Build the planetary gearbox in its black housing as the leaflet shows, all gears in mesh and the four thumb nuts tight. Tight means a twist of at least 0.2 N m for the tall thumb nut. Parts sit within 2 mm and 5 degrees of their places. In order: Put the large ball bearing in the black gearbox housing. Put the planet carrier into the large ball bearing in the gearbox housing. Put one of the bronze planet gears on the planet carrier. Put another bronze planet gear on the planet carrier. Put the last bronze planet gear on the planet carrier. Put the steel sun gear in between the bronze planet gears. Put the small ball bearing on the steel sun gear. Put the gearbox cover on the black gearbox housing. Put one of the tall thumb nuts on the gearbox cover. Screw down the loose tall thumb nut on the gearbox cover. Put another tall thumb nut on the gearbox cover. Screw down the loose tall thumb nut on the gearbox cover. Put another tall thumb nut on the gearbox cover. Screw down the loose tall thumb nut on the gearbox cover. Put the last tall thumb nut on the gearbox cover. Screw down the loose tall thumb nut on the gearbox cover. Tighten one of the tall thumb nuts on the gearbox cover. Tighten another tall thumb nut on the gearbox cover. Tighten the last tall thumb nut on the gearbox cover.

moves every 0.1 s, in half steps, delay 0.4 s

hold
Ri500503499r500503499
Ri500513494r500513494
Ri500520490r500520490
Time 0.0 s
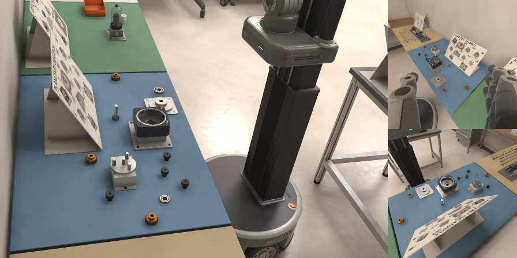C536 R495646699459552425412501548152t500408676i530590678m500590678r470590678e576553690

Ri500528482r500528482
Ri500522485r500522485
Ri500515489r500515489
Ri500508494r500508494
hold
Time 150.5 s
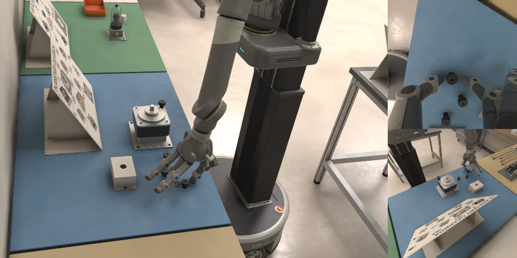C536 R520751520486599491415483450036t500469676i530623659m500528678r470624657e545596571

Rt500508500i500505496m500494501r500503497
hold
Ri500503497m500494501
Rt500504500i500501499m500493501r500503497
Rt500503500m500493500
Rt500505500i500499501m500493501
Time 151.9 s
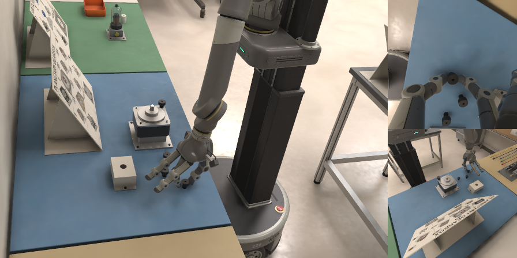C536 R520751521486599491415483450021t500477677i530626655m500522682r470626656e545596571

R492456513
R477446537
R463446561
R450450577
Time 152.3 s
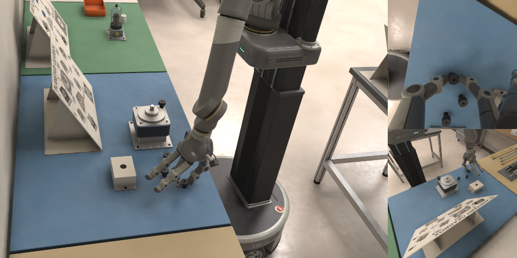C536 R520750521486599491415484450021t500479675i530626655m500524682r470626656e545595572

R447456584
R446456586
R448456586
R449454584
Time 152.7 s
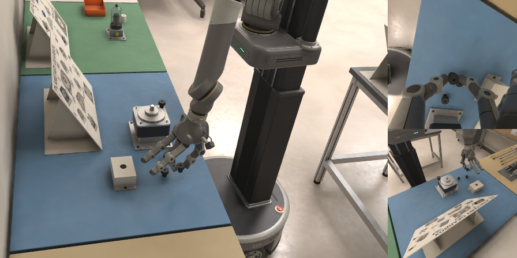C536 R514738530486599491415483450021t500479675i530626655m500524682r470626656e543585580

R447454584
R447454584
R444456586
R446460586
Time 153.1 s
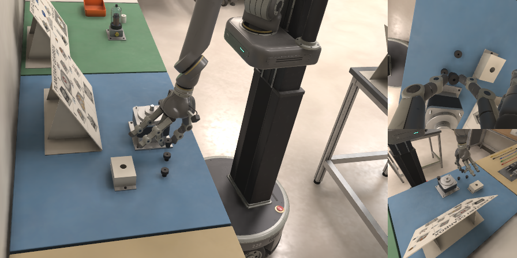C536 R501727551486599491415483450021t500479675i530626655m500524682r470626656e535572599

R446466586
R447478582e477488573
R450492577e473498562
R451510573
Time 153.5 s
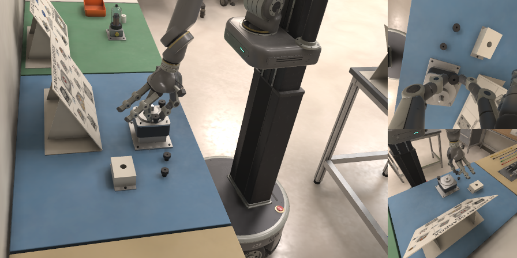C536 R491719568486599491415483450021t500479675i530626655m500524682r470626656e531566612

R454526567
R467538547
R481540525
R492526509
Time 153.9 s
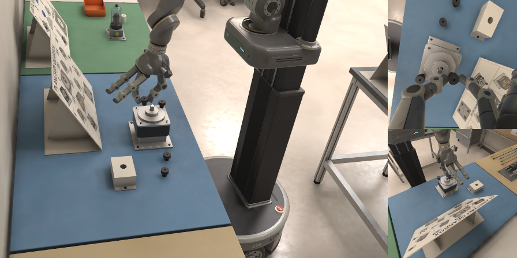C536 R479715585486599491415483450021t500479675i530626655m500524682r470626656e527563628

hold
hold
hold
hold
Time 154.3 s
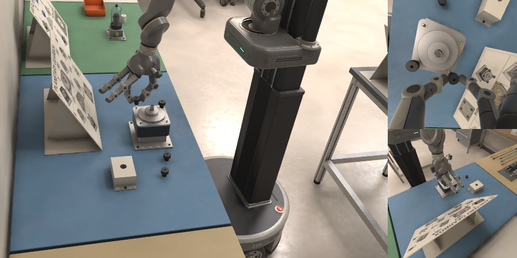C536 R473723594487599491415484450021t500479675i530626655m500524682r470626656e519568632

R502500500500500502500
R504504503496500510500
R505506505493500515500
R506508503494500511500
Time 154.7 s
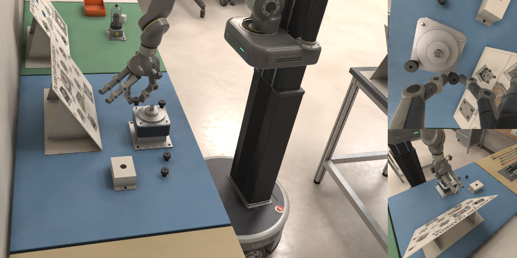C536 R473723594486599491415483450021t500479675i530626655m500524682r470626656e519568632

R504510503
R500512502500500502500
R500510502500500502500
R502508500500500502500
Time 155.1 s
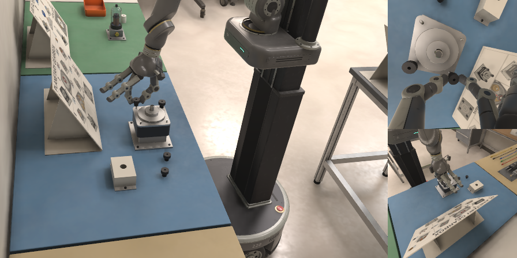C536 R474724595479597488417476450021t500479675i530626655m500524682r470626656e521567628

R502508500
hold
hold
hold
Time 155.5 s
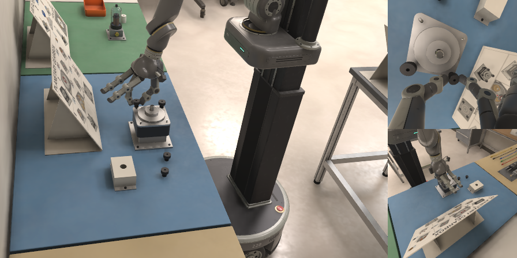C536 R474726595477597487417474451021t500480675i530626655m500524682r470626656e522568624

R500500500500506500500
R502500498500512502500
R502500498500518502500
R500500498500526500500
R501500496500532500500
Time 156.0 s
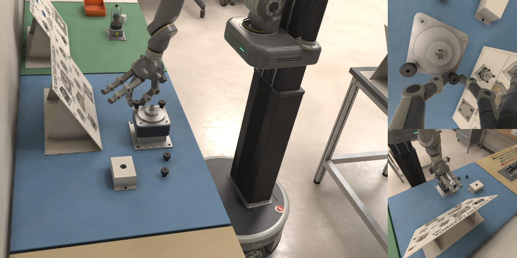C536 R474727595477596487417474451021t500479675i530626655m500524682r470626656e522568623

R501500496500534500500t500497501
R501502494500538500500t500494502
R501502492500542500500t500492503
R500500498500490500500t500491504
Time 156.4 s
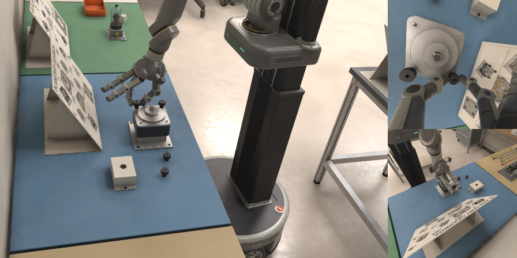C536 R474727595475596491410473466021t500480675i530626655m500524682r470626656e526568615

Rt500490504
hold
Rt500494502
Rt500496501
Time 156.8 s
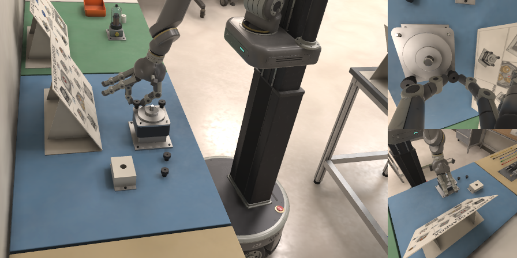C536 R474726596474596498404474488020t500478675i530626655m500522682r470626656e528569611

R507504495498504500500t500499499
R512508490498518500500t500501498
R515510484498534500500t500503497
R513508482498546500500t500502498
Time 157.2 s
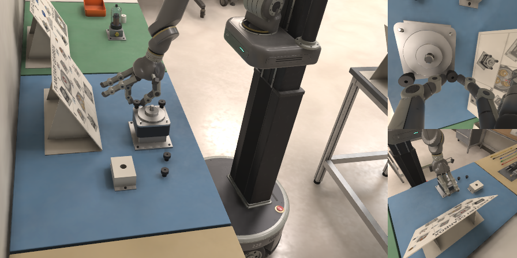C536 R473726596474596495406473478022t500475677i530626655m500520682r470626656e528568613

R509506483500554500500
R505506483500560500500t500496502
R502506486500566500500t500493505
R502506488500568500500t500494505
